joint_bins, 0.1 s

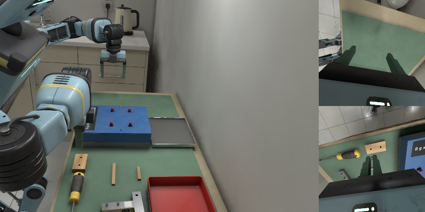R joints 120 55 -82 137 -85 95 -97, 359 -207 909, 0 0 -100, 0 100 0, 8. L joints 130 66 -89 116 -83 96 -40, 453 324 940, 1 -1 -100, 100 -1 1, 90. Torso joints 354. Base. Camera 463 -920 1393, 17 89 -43, 99 -14 9

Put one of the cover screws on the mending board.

122 130 125 129 119 125 127 1 128 128 128 128 128 128 128 208 128 128 128 128
